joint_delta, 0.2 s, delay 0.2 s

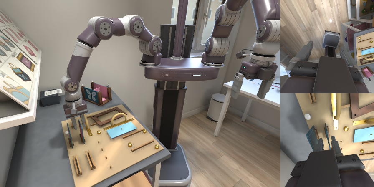R joints 53 52 28 70 0 31 96, 336 -550 101, -1 1 -100, -52 86 1, 29. L joints -4 12 21 102 0 45 4, 427 163 325, 0 0 -100, 0 -100 0, 94. Torso joints 824. Base. Camera 923 -259 578, -89 2 -45, 1 100 1

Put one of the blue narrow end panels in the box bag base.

R500506503497502491499500 B500500500
